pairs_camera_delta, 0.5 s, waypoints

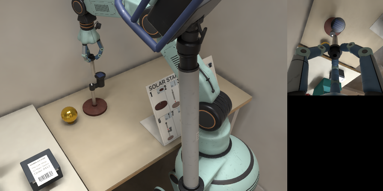R -239 -177 1242, -1 75 67, 62 53 -58, 28, tips 0 -22 146, 19 11 146, -19 11 145. Base. Camera 1020, 2 -74 -67

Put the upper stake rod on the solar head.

position x=-15 y=+31 z=+17 rotation rx=+0.4 ry=-6.3 rz=-4.8 grip=-15 thumb thumb_x=+0 thumb_y=+14 thumb_z=-6 index index_x=-19 index_y=-9 index_z=-10 middle middle_x=+17 middle_y=-11 middle_z=-9 | base forward=+0 left=+0 turn_left=+0.0
